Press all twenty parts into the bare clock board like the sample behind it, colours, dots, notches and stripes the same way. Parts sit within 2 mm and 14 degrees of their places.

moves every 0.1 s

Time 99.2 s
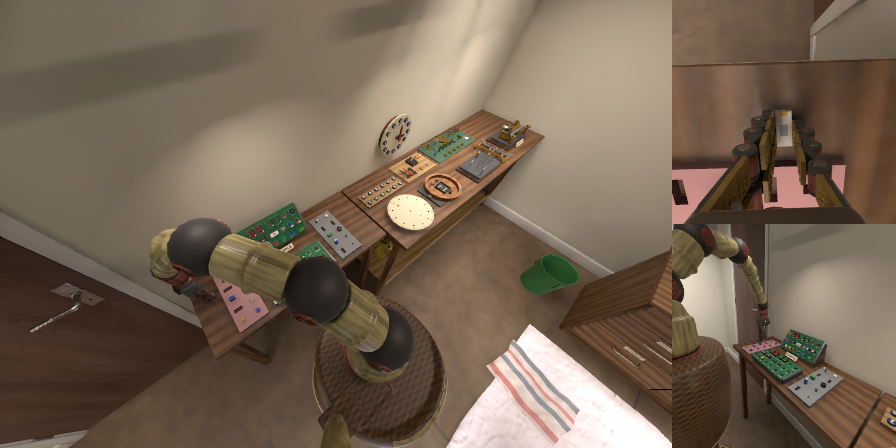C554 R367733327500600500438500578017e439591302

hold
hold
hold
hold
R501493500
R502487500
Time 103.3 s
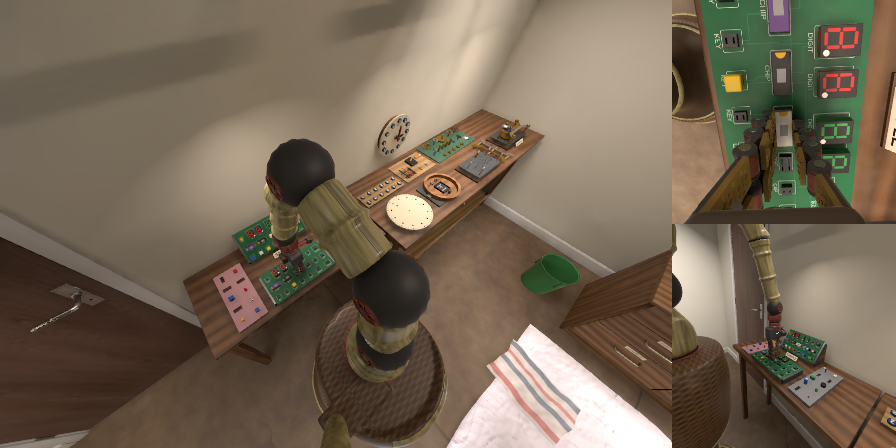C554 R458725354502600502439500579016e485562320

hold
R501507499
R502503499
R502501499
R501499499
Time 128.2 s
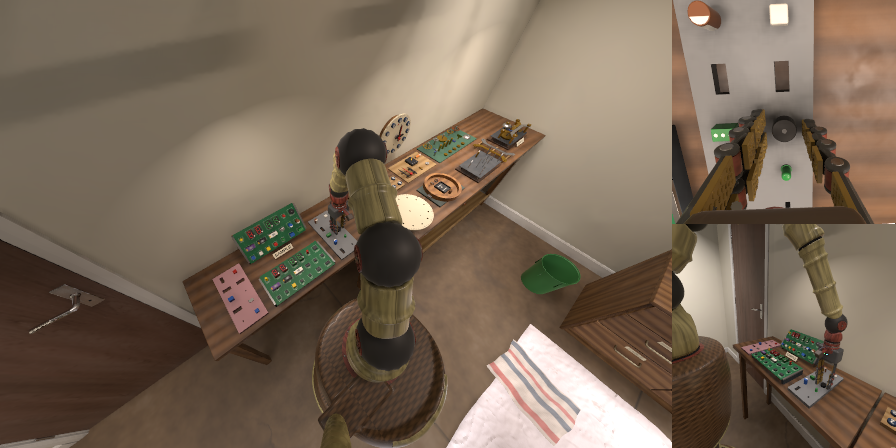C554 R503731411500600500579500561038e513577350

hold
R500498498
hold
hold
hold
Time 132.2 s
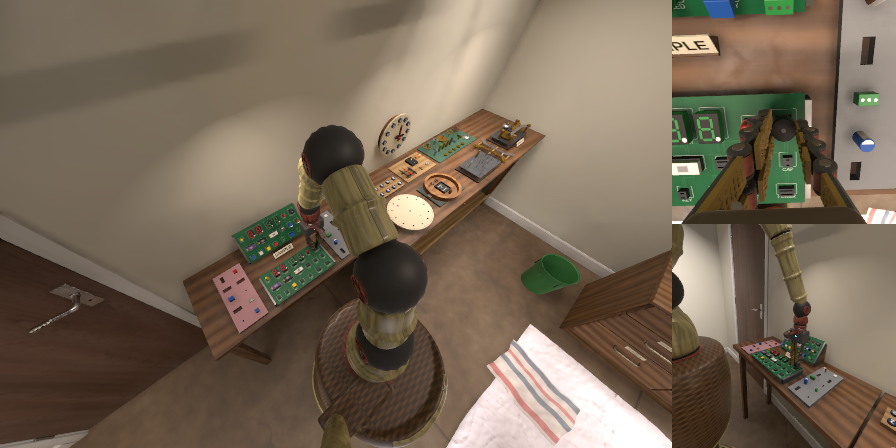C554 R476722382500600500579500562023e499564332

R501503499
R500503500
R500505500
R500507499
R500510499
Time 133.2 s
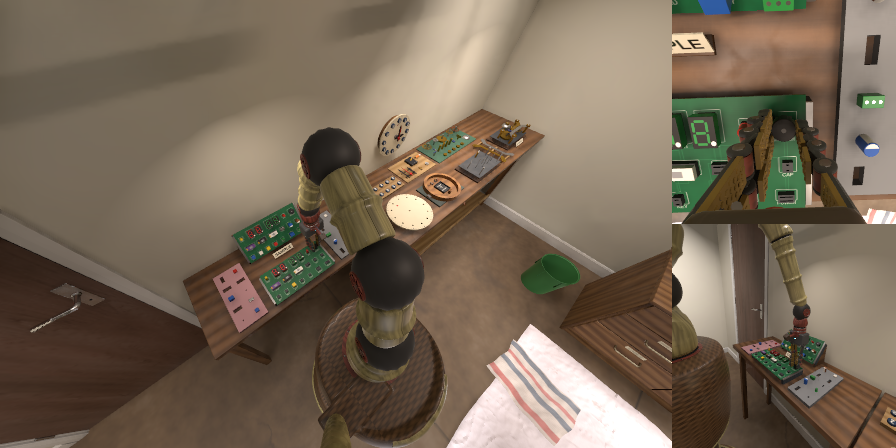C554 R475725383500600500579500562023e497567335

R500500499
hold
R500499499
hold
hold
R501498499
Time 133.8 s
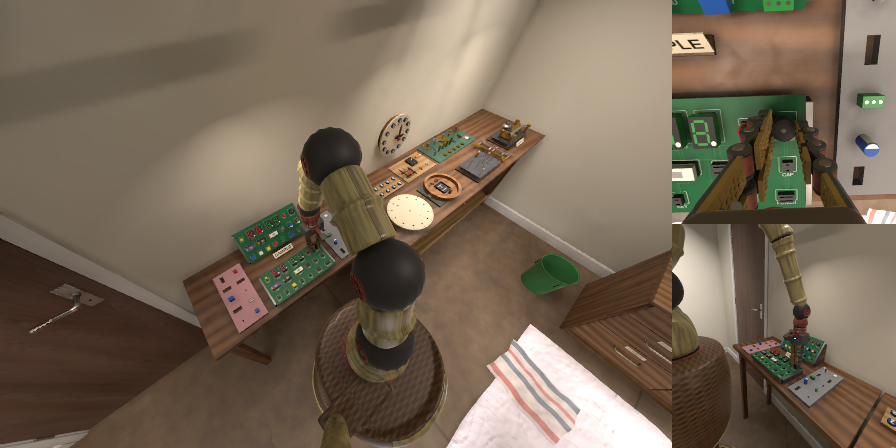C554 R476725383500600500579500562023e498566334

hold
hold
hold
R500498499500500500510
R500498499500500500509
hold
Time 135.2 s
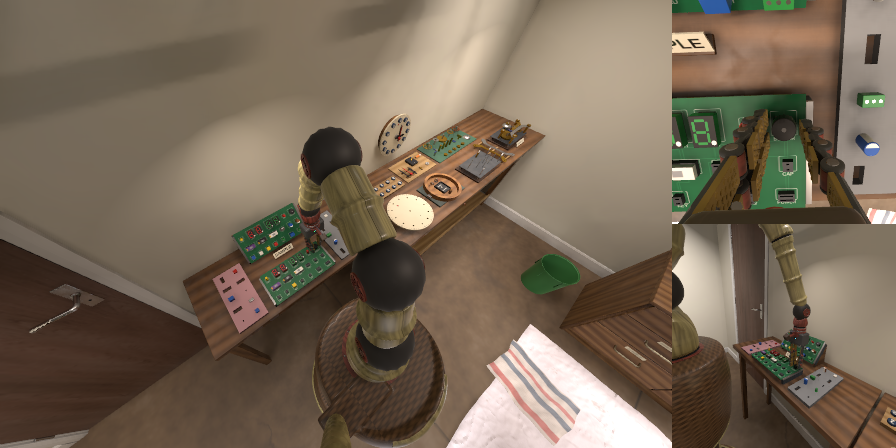C554 R476724382500600500579500562032e498566333

R494480494
R488479487
R477482477
R468488468
R463494463
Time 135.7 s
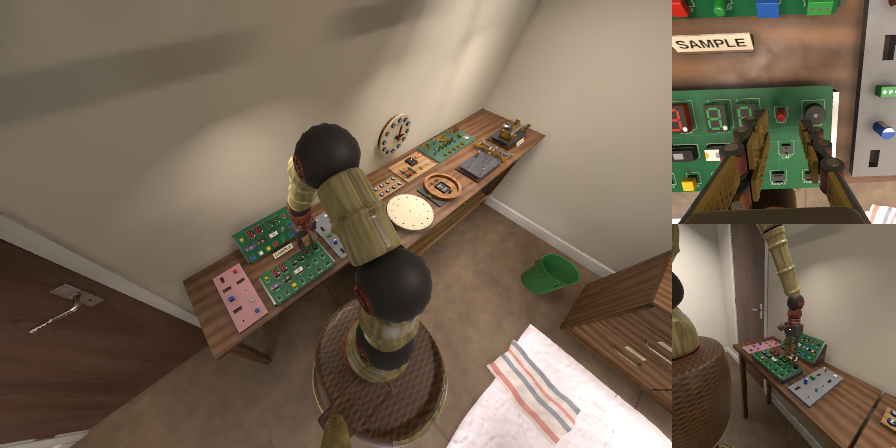C554 R468716376500600500579500562033e495559324

R462498462
R462499463500500501500
R463499463
R463499462
R462499463
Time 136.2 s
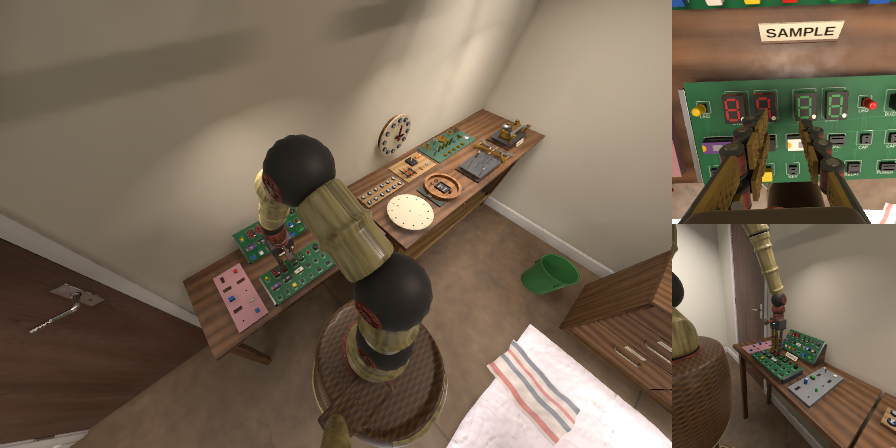C554 R447715355501600501579499562033e485558314

R462499463
R463499463
R463499463
R463499463
R463502464
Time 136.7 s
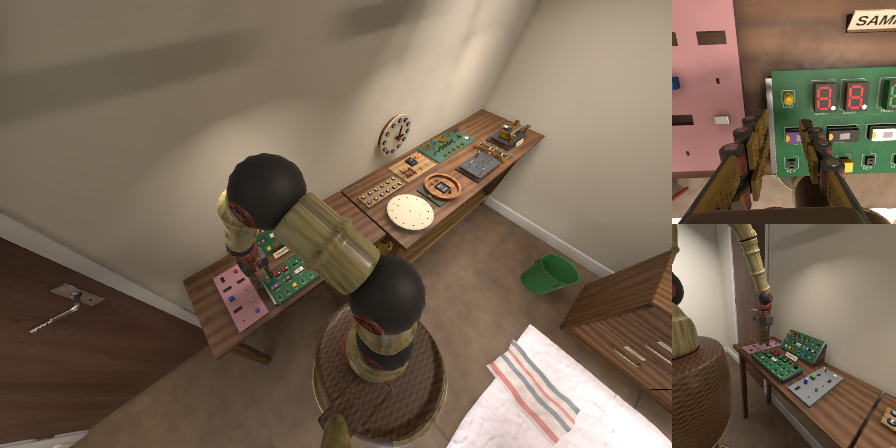C554 R427716336501600501579499562033e475559304

R465507466
R472515471
R479520479
R489520489
R496516496
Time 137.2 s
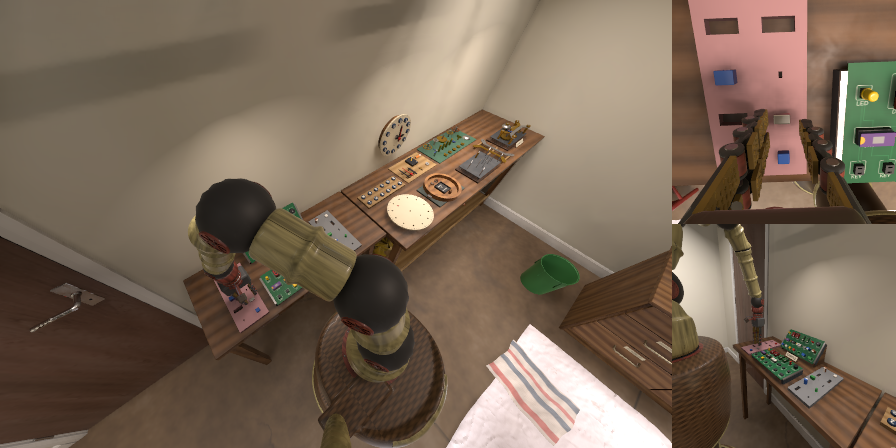C554 R413723324501600501579499562033e464566300

R501508499
hold
R501498500
hold
R501499500
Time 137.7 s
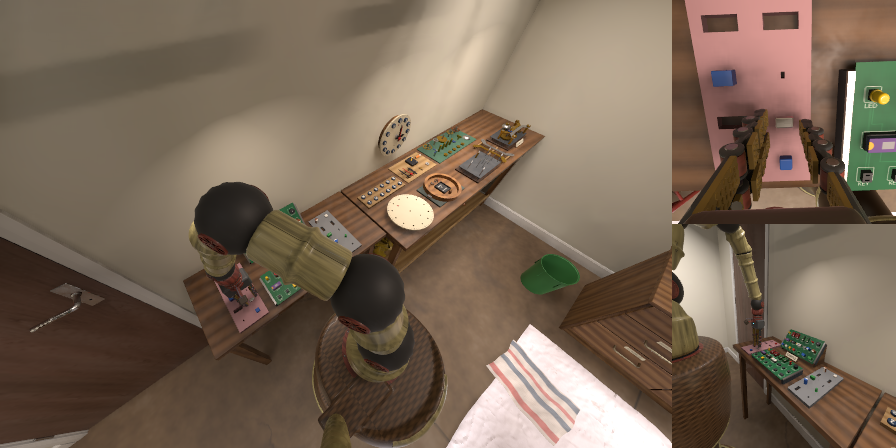C554 R413726324500600500579500562033e463567301

R501501500
R501504500
R502506500
R502507500
R502506500
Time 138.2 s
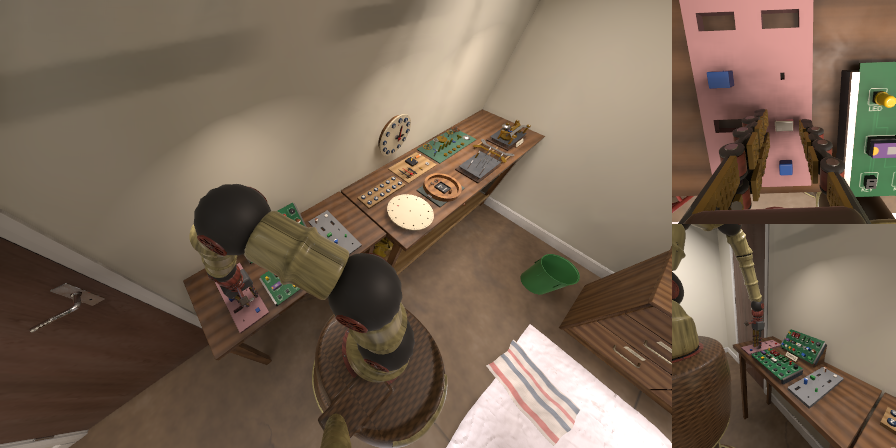C554 R413729324500600500579500562033e462569301

R501504500
R501502500
hold
R501499500
R501498500500500500480
hold
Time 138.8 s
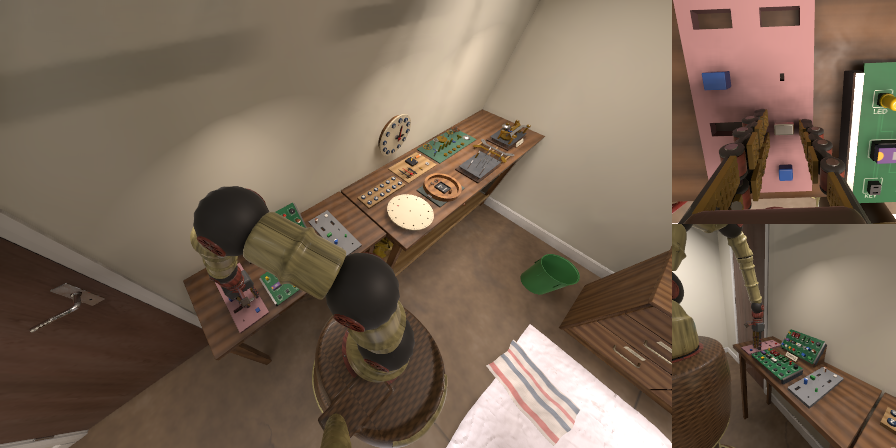C554 R413731324500600500579500562033e461571302

hold
hold
hold
hold
hold
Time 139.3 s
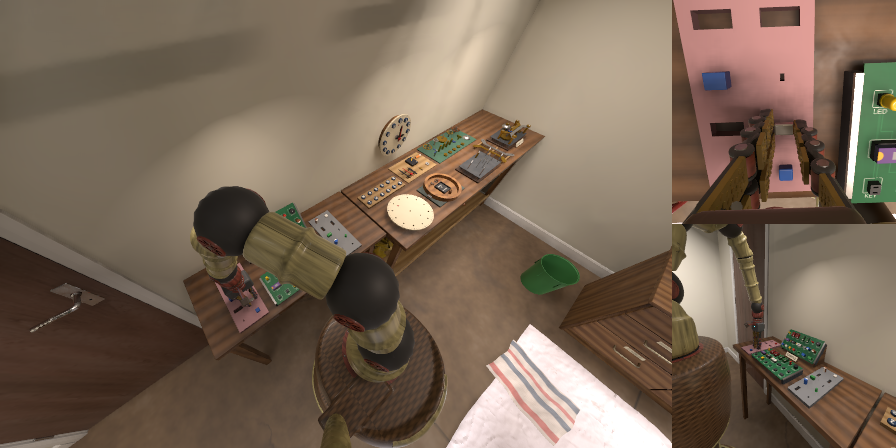C554 R413731324500600500579500562021e461571302

hold
hold
R501499500500500501490
hold
hold
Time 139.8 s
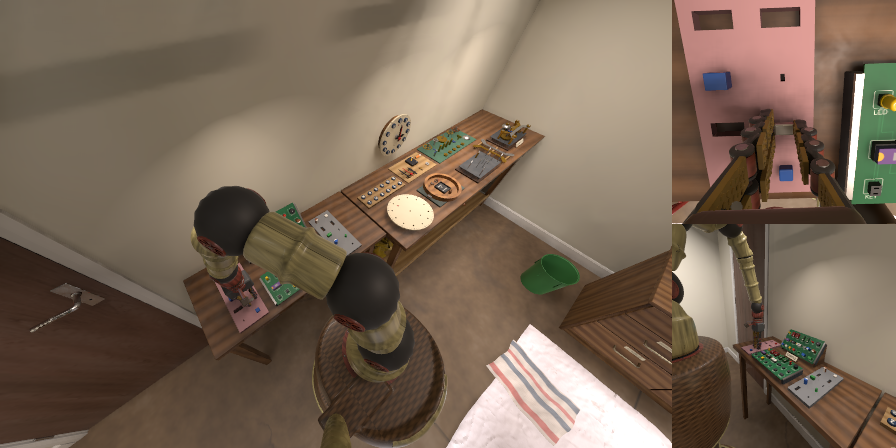C554 R413731324500600500579500562020e461571302

hold
hold
hold
R502494499
R502488500
R505479502
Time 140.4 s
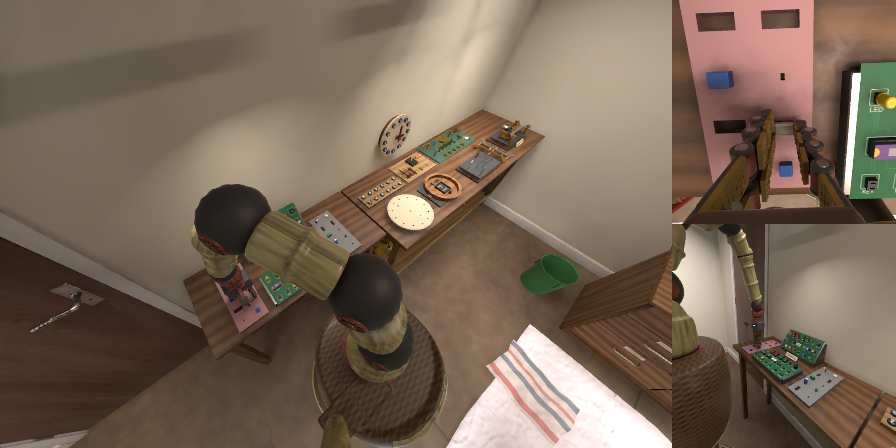C554 R413728324500600500579500562020e462569301

R511475506
R521476514
R532481521
R540488526
R544494529
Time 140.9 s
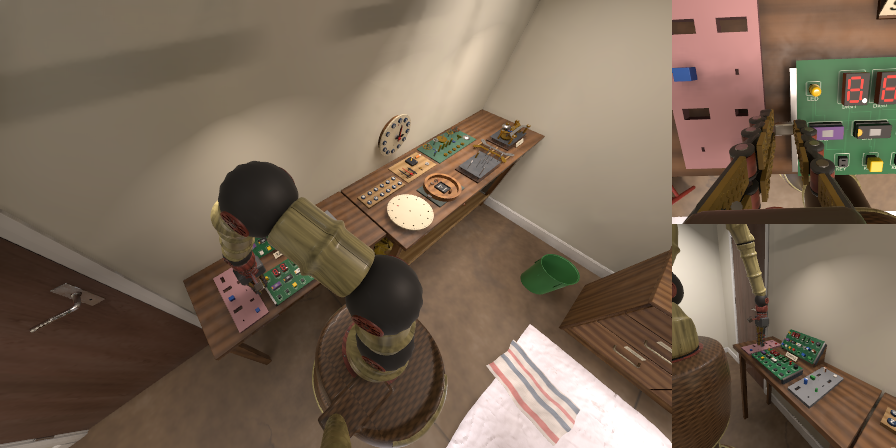C554 R427719333499600500579501562020e473561304

R547498531
R547498531
R547499531
R547499530
R547500530
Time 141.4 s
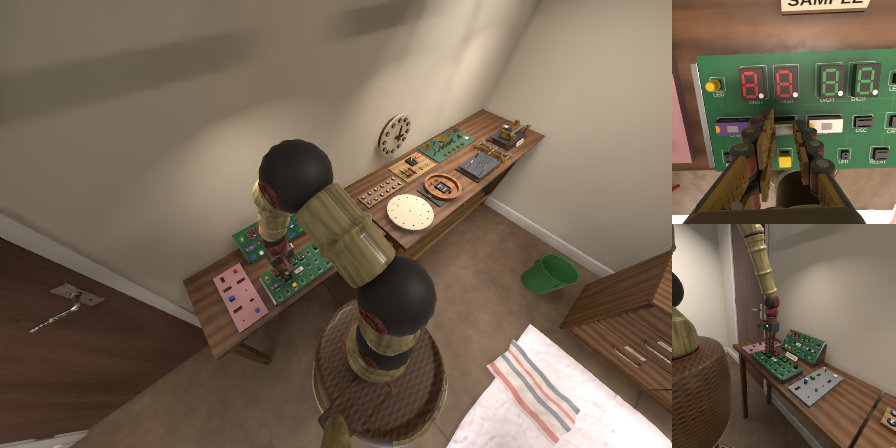C554 R451719349499600499579501562020e485558312

R546500530
R542501528
R535503524
R524506516501500498500
R514508509
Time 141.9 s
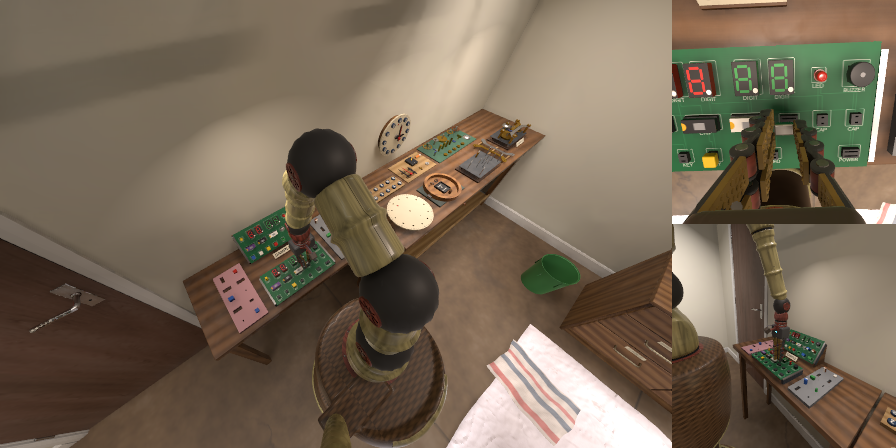C554 R467721360499600500579501562020e494559320

R506506503
hold
hold
hold
R500500500
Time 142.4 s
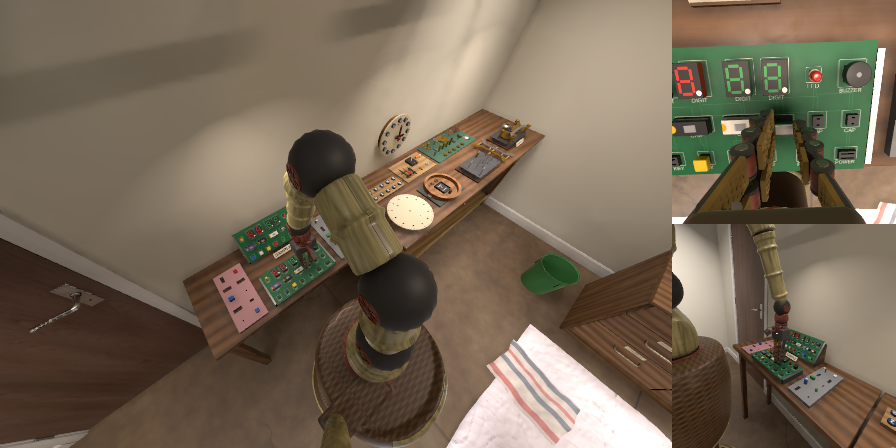C554 R469722361500600500579500562020e494560321

R500502500
R500503500
R501503499
R501505500
R501508500
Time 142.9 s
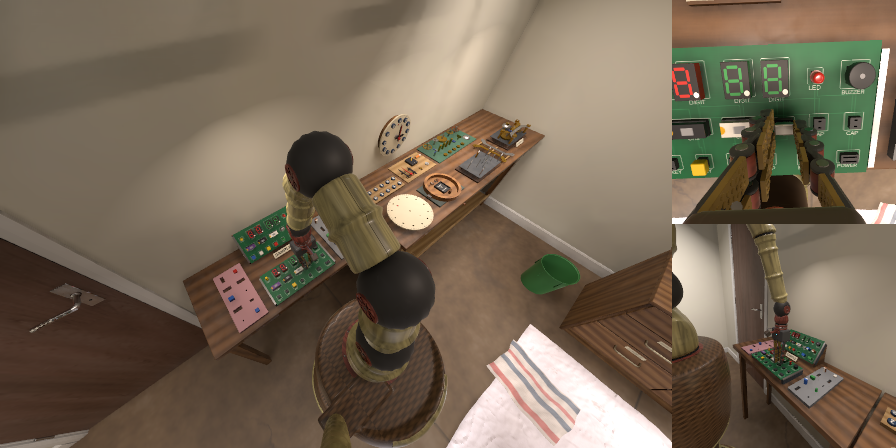C554 R468724361500600500579500562020e493561323

R501510500
R501512500
R501512500
hold
R501505499
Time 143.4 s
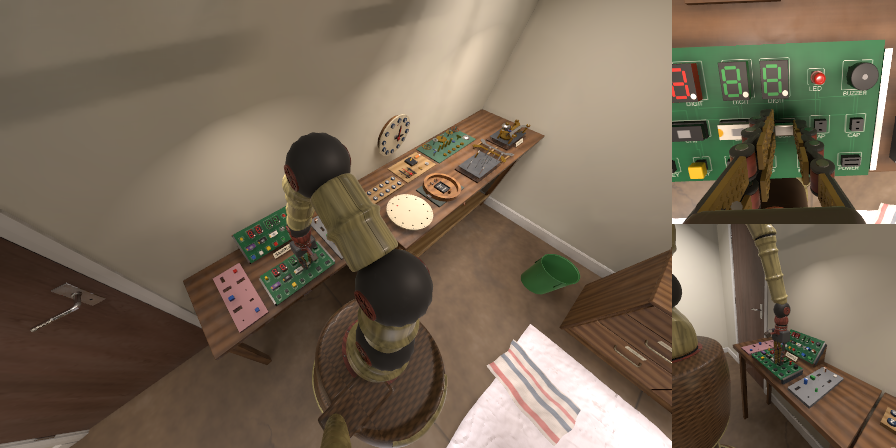C554 R468725362500600500579500562020e492562325

R501502499
R501500499
R501499500
hold
R501498500
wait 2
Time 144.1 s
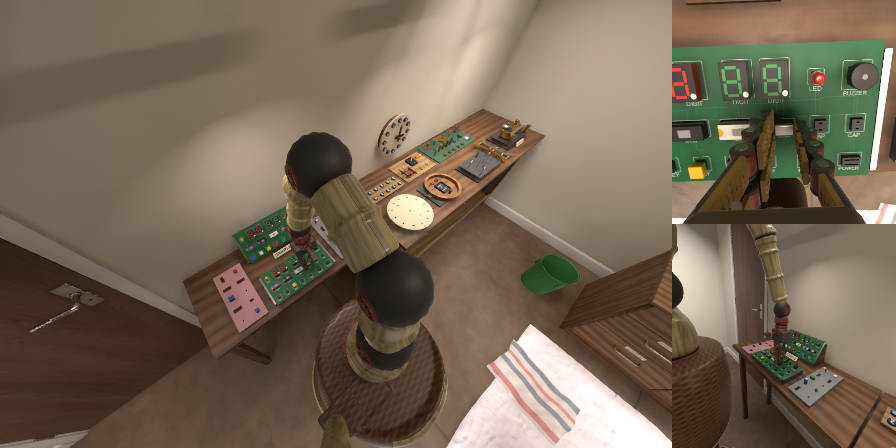C554 R469725361500600500579500562020e493562323

R501498500500501501510
R501498500500501501505
R501498500500500500500
hold
R501499499
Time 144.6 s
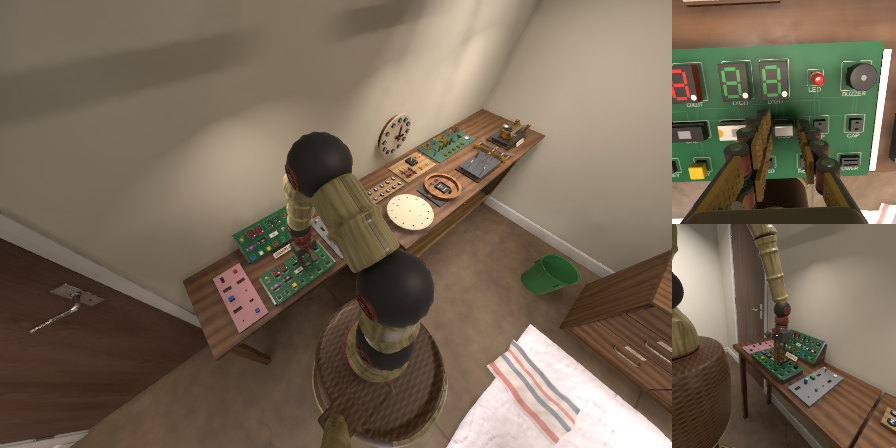C554 R469725361500600500579500561027e493562323

hold
hold
R501499499
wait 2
R501494499
R502490500500501500500
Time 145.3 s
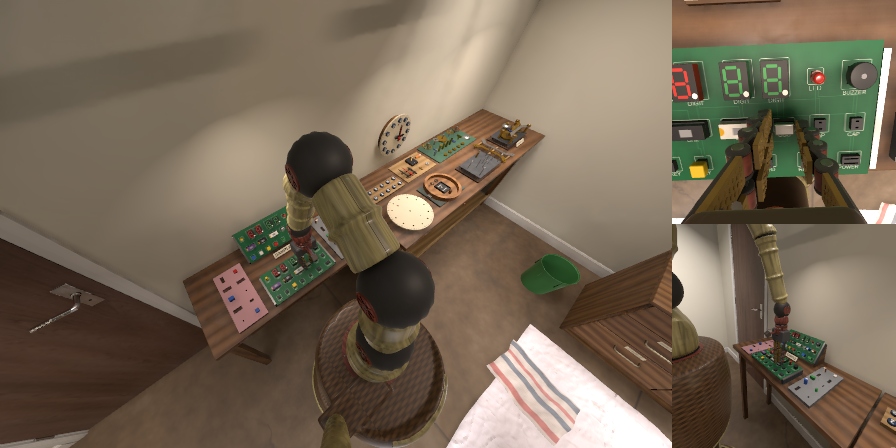C554 R469724360500600500579500561025e493561322

R506487505500507500500
R512487510500514500505
R519489519500524501500
R525493525500533500500
R529496528500540500500
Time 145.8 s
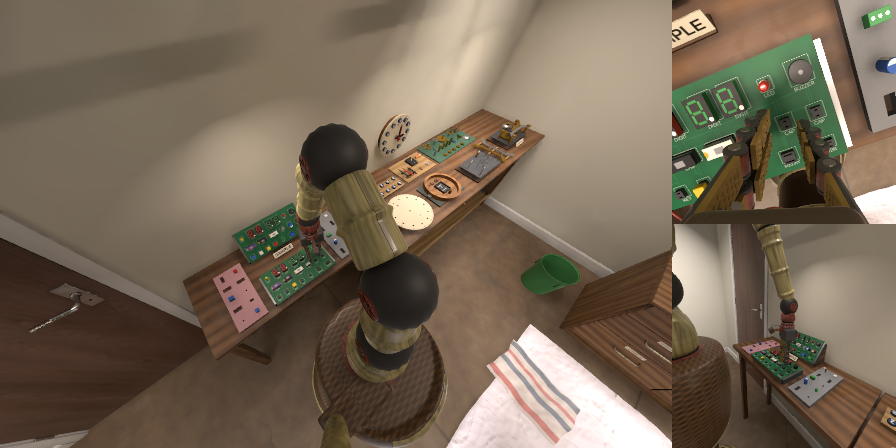C554 R476720368500600500595500532028e499559324

R529498528500543500500
R529498527500545500500
R528498526500545499500
R528499525501543499500
R527499526501539499500
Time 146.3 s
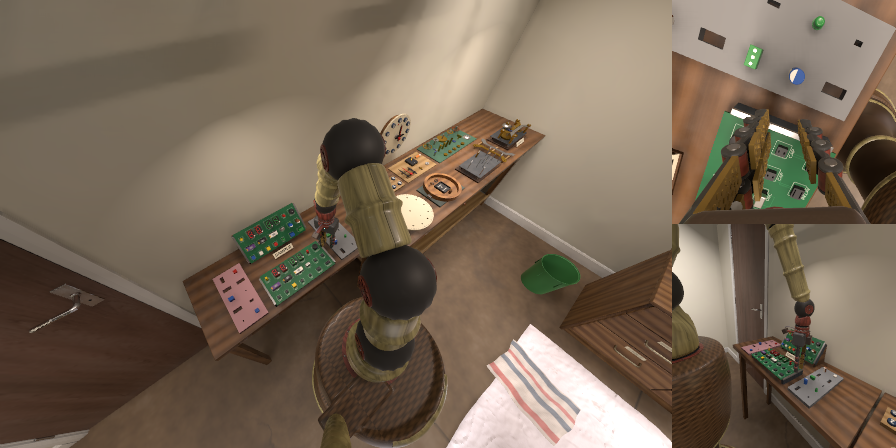C554 R492720383500600500585500448030e507561331

R524501522500532500500
R520502519500525500500
R514504513501517499500
R509504508501511499500
R504502502
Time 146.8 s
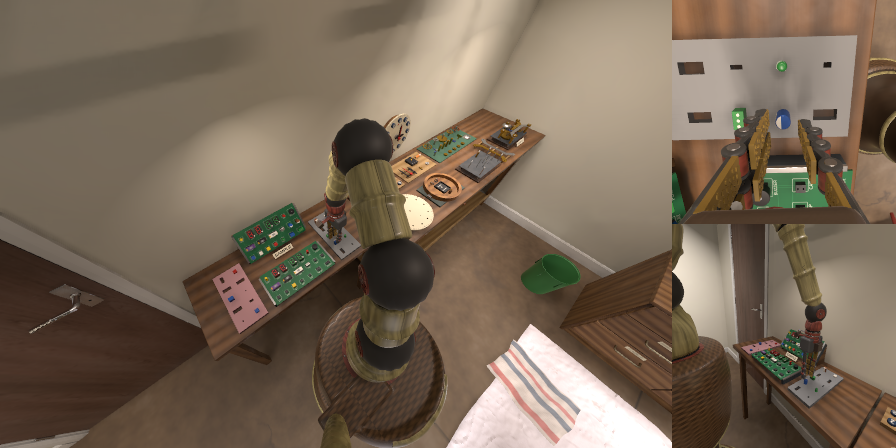C554 R500722391500600500562500421030e512564336

hold
R500498499501500500500
hold
R500499499
R499504499
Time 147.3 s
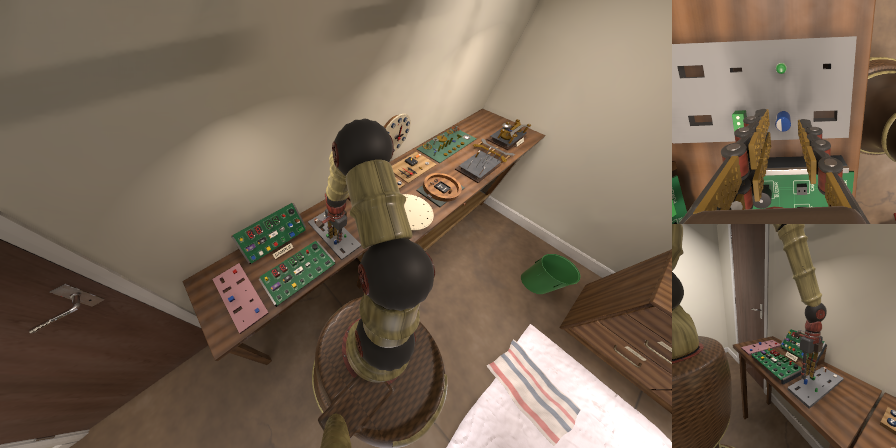C554 R500722391500600500561500421030e512564337

R499508499
R499512498
R500513498
R500512498
R500509499
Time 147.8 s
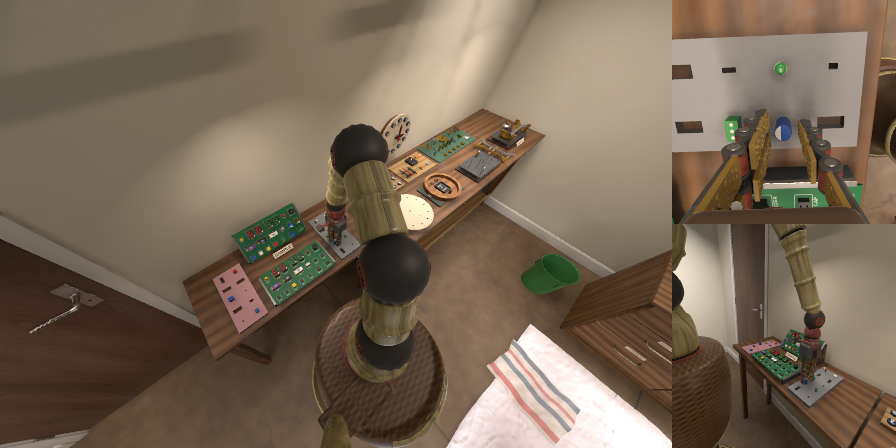C554 R500729391500600500562500421030e511569340

R500505500
R500502499
hold
hold
R500498499500500500479
hold
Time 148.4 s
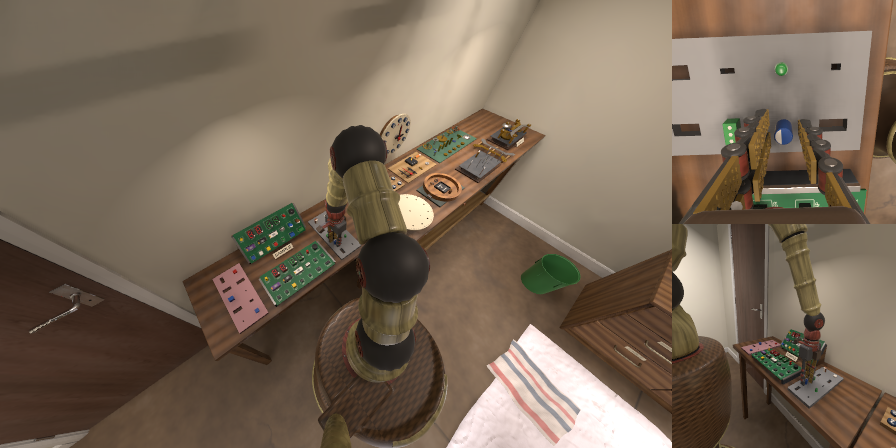C554 R500731391500600500562500421030e511570341

hold
hold
hold
hold
hold
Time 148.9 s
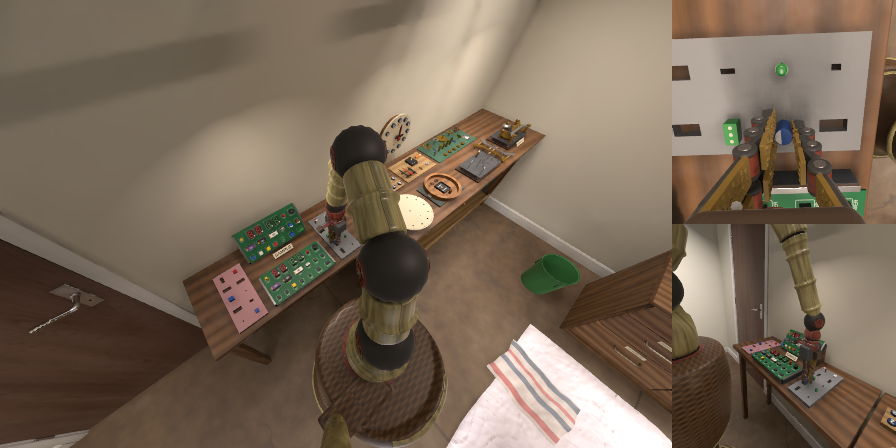C554 R500731391500600500562500421016e511570341

hold
hold
hold
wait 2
R500494498
R500488498500499500500
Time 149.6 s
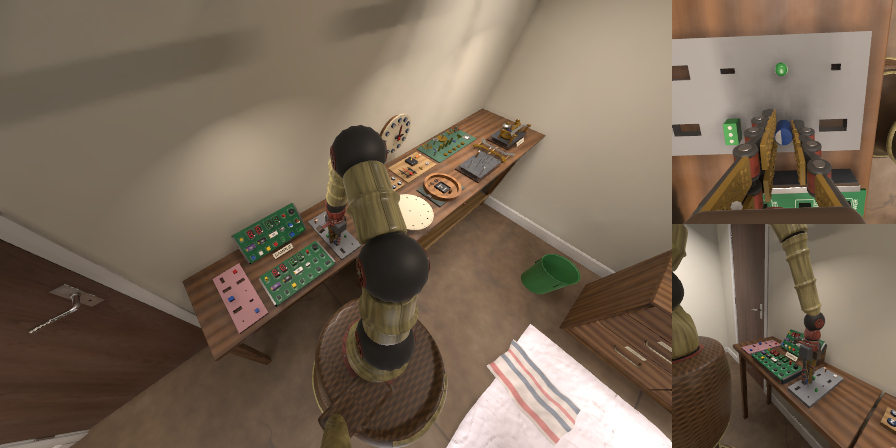C554 R500730391500600500562500421016e511569341

R499484498500491500500
R498483497500480500500
R495483494500468500500
R492483490500460500500
R489486488500456499500
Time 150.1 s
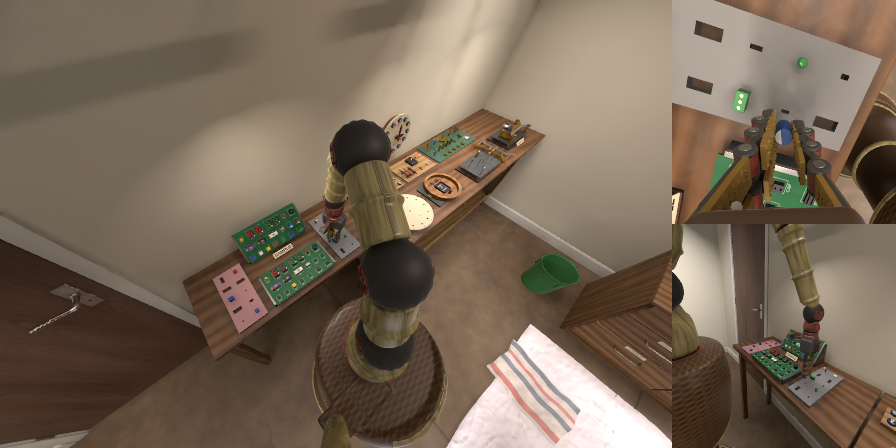C554 R498723390500600500585501447016e511564335

R488490486500454499500
R488492486500454500500
R489494486499454500500
R489496486499454500500
R489497487500454500500
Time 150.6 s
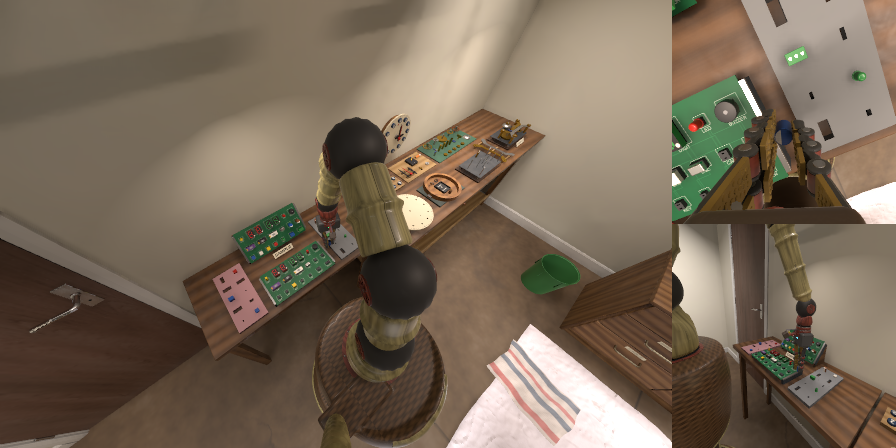C554 R492719383500600500594500535016e508560331

R489497487500454500500
R489498486500454500500
R488498487500454500500
R488499487500454501500
R488499486500454501500
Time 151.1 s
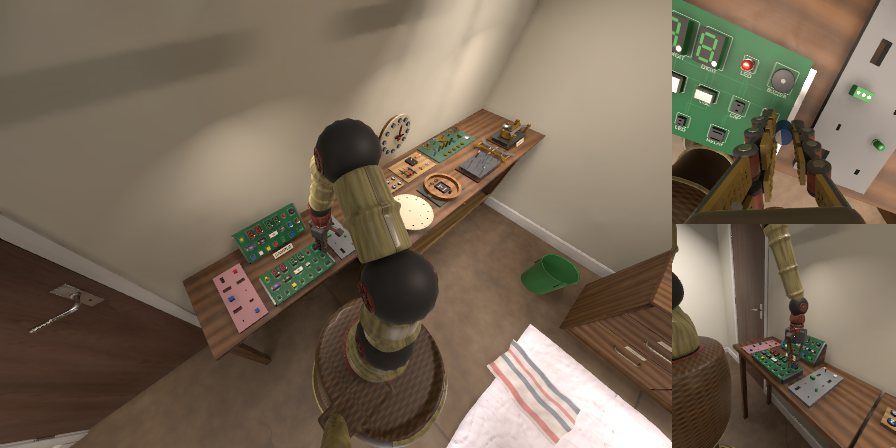C554 R485719376500600500537500593016e505559327

R488499485500454500500
R488499485500454500500
R487500485500456500500
R488502485500461500500
R489503487500467500500
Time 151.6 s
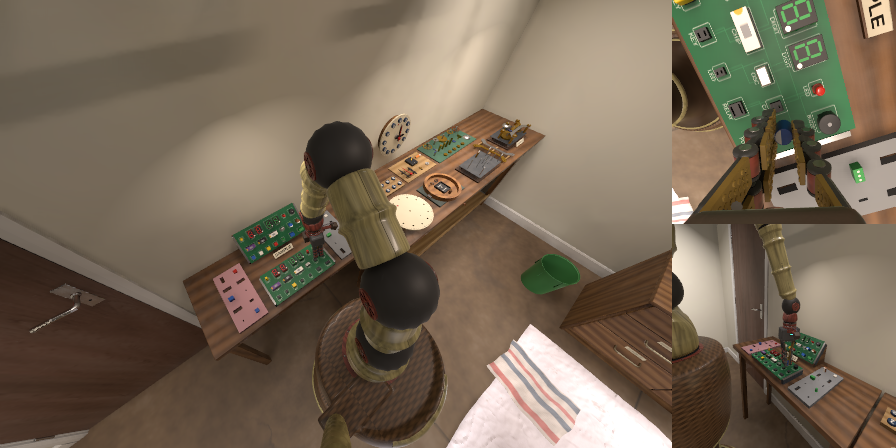C554 R479719369500600500459500591016e501558324

R493505491500477501500
R496506495500487501500
R500504497500495500500
R501501499500498500500
hold
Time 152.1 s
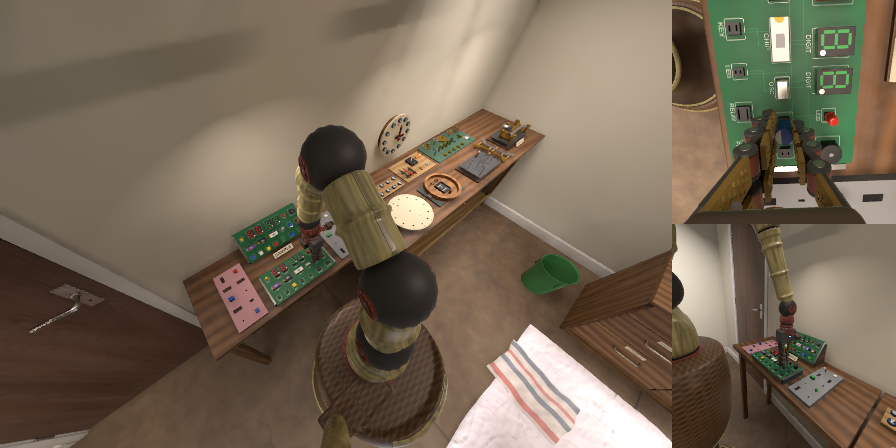C554 R477722366500600500439500579016e499560324

R500498500
hold
hold
R500500499500501500500
R500502499500502500500
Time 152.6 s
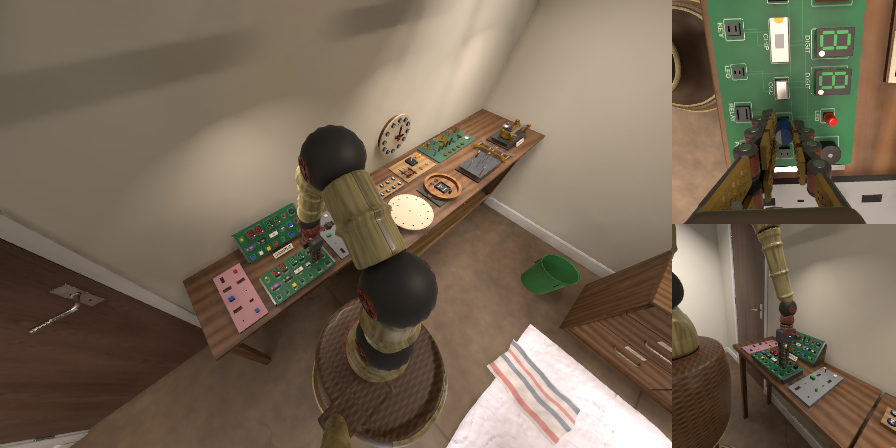C554 R476722367500600500439500579016e498560324

R500503499
R501503499
R501504500
R500507500
R500510500
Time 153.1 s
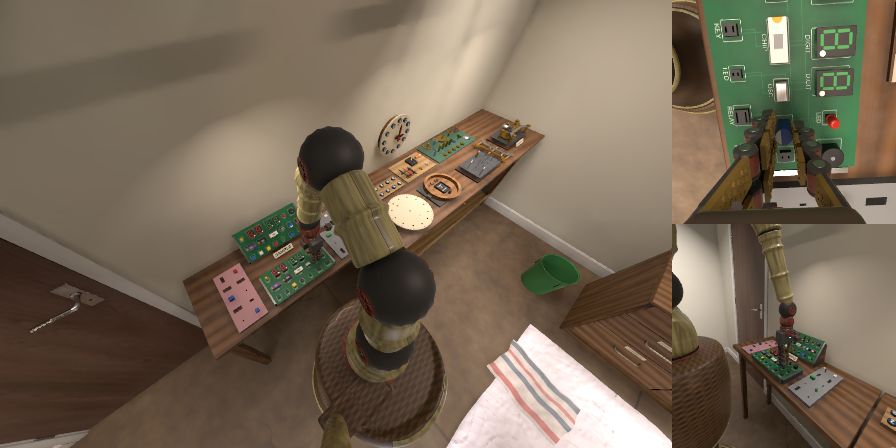C554 R476724367500600500440500580016e497561326

R500512500
hold
hold
R500505500
R500502500
